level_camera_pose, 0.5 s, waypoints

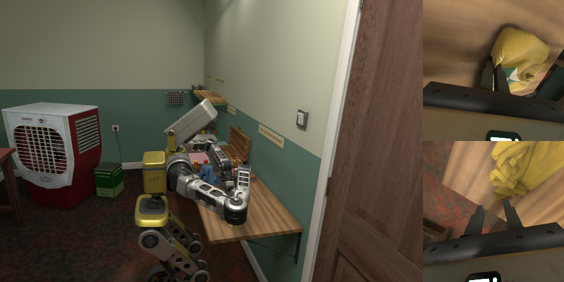R 146 707 1105, -9 100 1, 51 4 86, 38. L 121 791 1307, 9 91 -41, 19 -42 -89, 5. Base. Camera 1570, 1 31 95, 100 -3 0
R536677526491600501551504586038 L530698577509591459519458411005 B500500500

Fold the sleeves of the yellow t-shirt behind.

R537680526494600502578504562035 L530698577509591459519458411000
